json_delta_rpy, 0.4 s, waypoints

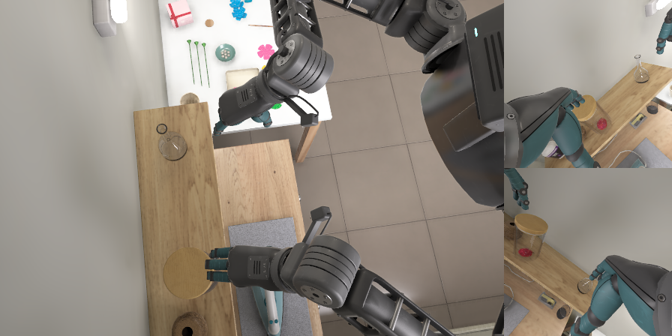R 521 -167 765, 0 -1 -100, 98 -18 1, 61, tips 15 -5 124, 15 98 126, 6 44 74, -10 41 66. L 593 85 783, -3 0 -100, -92 39 3, 96, tips 15 24 116, 21 -118 117, 4 -119 118, -13 -119 114. Base. Camera 601 108 1536, -9 -24 -97, -93 36 0

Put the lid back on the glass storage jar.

{"done": true}
